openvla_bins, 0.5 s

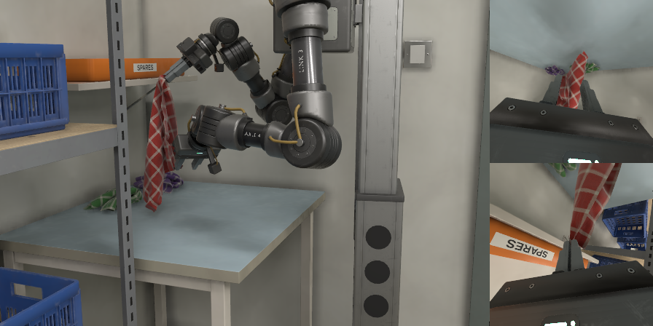R -217 -248 1627, -76 65 -4, 53 58 -62, 2. L -155 5 1505, -36 48 80, -91 3 -42, 36. Base. Camera 1236, -1 -98 -18

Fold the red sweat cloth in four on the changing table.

128 128 128 128 128 128 7 161 126 157 139 87 99 84 128 128 128
